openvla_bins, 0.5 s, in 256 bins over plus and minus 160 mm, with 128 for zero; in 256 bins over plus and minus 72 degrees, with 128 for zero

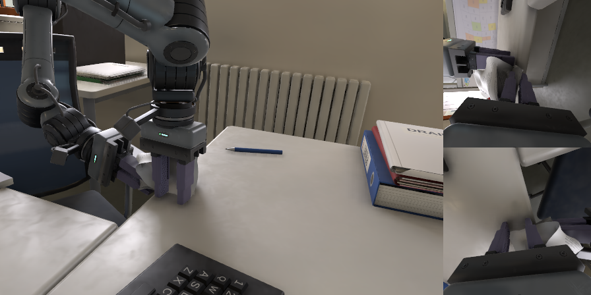R -82 74 561, -6 93 36, -89 -21 40, 34. L -131 64 609, 84 48 -26, -33 83 46, 12. Base. Camera 291, 7 -93 -36

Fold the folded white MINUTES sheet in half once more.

128 128 128 128 128 128 94 127 131 129 127 128 128 58 128 128 128
